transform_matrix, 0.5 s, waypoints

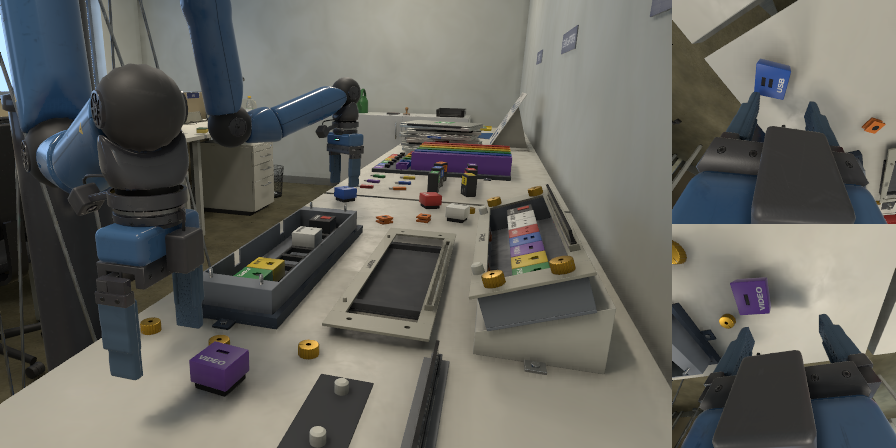R 370 -410 867, 0 0 -100, 0 -100 0, 94. L 312 483 862, 0 -1 -100, 81 -58 1, 66. Base. Camera 664 -804 1118, -27 92 -27, 96 28 2
right matrix: 1.000 0.000 0.001 0.370 0.000 -1.000 0.000 -0.410 0.001 0.000 -1.000 0.867; gripper: 0.094
left matrix: 0.580 0.815 0.005 0.312 0.815 -0.580 -0.012 0.483 -0.007 0.011 -1.000 0.862; gripper: 0.066
base: 0.000 0.000 0.000

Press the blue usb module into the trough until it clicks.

right matrix: 1.000 0.000 0.001 0.370 0.000 -1.000 -0.001 -0.410 0.001 0.001 -1.000 0.867
left matrix: 0.626 0.780 0.004 0.307 0.780 -0.626 -0.003 0.512 0.000 0.005 -1.000 0.859
